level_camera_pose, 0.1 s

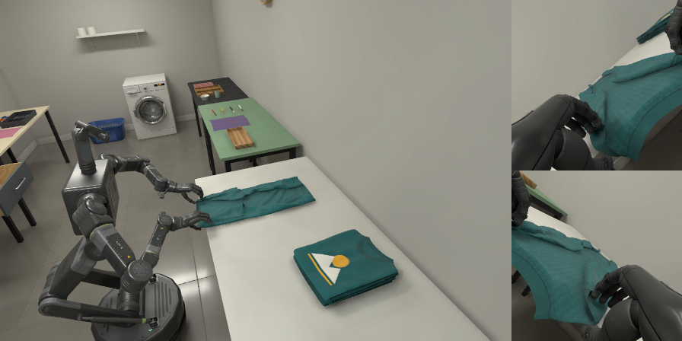R -346 998 1220, 43 85 31, 70 -52 49, 40, tips 15 20 124, 21 74 125, 4 75 125, -13 75 121, -28 76 109. L -412 997 1441, 53 85 0, -85 53 1, 41, tips 15 -19 124, 21 -75 125, 4 -75 125, -12 -74 122, -28 -77 109. Base. Camera 1817, -4 50 87, 100 7 0
R414750555543585531570448549040t500500500i500500500m500500500r500500500l500500500 L397749610553585500415553501041t500500500i500500500m500500500r500500500l500500500 B500500500

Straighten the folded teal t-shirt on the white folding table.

R410749553543585531569448549039r500500501l500500501 L393749610553585500415553501041i499499500m500499500
